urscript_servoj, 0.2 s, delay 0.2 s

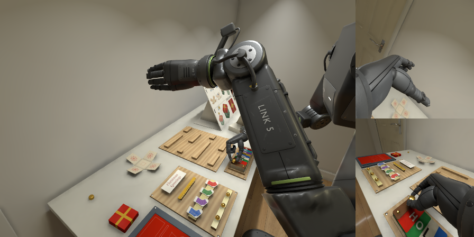R joints -3 26 -39 115 36 -47 24, 336 13 854, -22 53 -82, 90 43 3, 5, tips 14 26 105, 13 50 106, 6 37 57, -8 35 50, -18 34 46. L joints 5 48 7 144 22 -66 116, 492 261 1223, 74 -61 -27, -64 -77 -1, 81, tips 13 10 103, 18 -89 104, 3 -89 105, -11 -90 102, -24 -88 86. Torso joints 818. Base. Camera 233 619 1296, 49 -76 -42, -84 -55 2
servoj([-0.0595, 0.4571, -0.6818, 2.0028, 0.6280, -0.8199, 0.4176]) # right
rq_move(240) # right
set_thumb([0.014, 0.026, 0.105]) # right
set_index([0.013, 0.050, 0.106]) # right
set_middle([0.006, 0.037, 0.057]) # right
set_ring([-0.008, 0.035, 0.050]) # right
set_little([-0.018, 0.034, 0.046]) # right
servoj([0.0858, 0.8345, 0.1254, 2.5119, 0.3889, -1.1578, 2.0173]) # left
rq_move(0) # left
set_thumb([0.013, 0.010, 0.103]) # left
set_index([0.018, -0.089, 0.104]) # left
set_middle([0.003, -0.089, 0.105]) # left
set_ring([-0.011, -0.090, 0.102]) # left
set_little([-0.024, -0.088, 0.086]) # left
set_torso([0.818])
set_base([0.000, 0.000, 0.0000])

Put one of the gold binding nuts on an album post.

servoj([-0.0642, 0.4540, -0.6849, 1.9985, 0.6222, -0.8136, 0.4160]) # right
rq_move(255) # right
set_thumb([0.014, 0.032, 0.103]) # right
set_index([0.014, 0.044, 0.104]) # right
set_middle([0.005, 0.037, 0.057]) # right
set_base([0.000, 0.000, -0.0001])
